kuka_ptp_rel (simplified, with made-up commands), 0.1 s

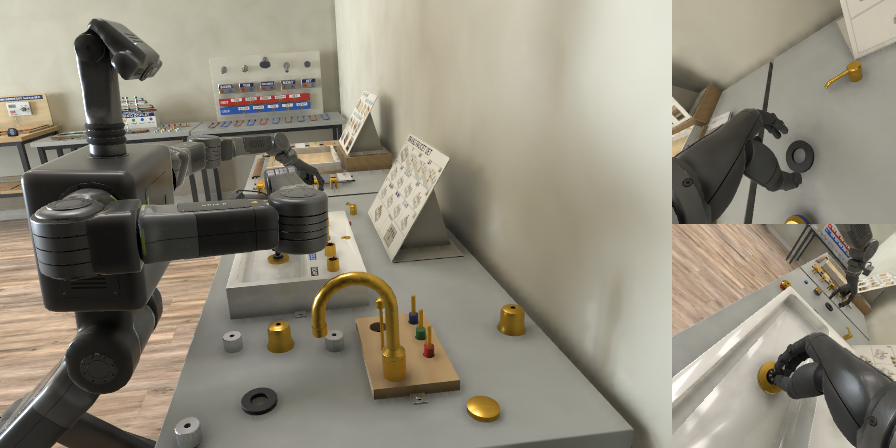R joints 91 -9 -92 91 84 -51 3, 295 256 66, -1 1 -100, -13 99 1, 1, tips 15 40 124, 24 59 126, 6 52 125, -10 43 56, -22 42 51. L joints 73 83 -74 39 110 -50 -29, 400 800 51, 1 0 -100, -92 -38 -1, 65, tips 15 -7 125, 24 -86 126, 6 -86 126, -10 -40 66, -21 -39 60. Torso joints 238. Base. Camera 361 -895 519, 7 94 -33, 99 -10 -6

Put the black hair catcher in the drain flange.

R: PTP_REL {A1 -0.29, A2 0.00, A3 -0.28, A4 -0.04, A5 -0.29, A6 0.24, A7 0.00}
R: GRIP(0.0)
L: GRIP(64.5)
